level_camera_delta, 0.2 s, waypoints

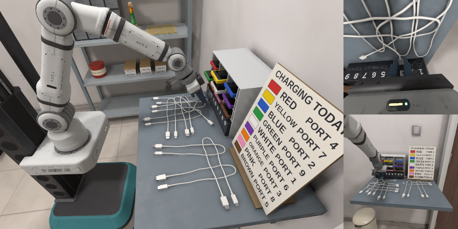R 114 471 630, 51 86 5, -11 1 99, 15. Camera 508, -3 66 75, 100 5 0

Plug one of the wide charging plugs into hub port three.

R517500502500500500485
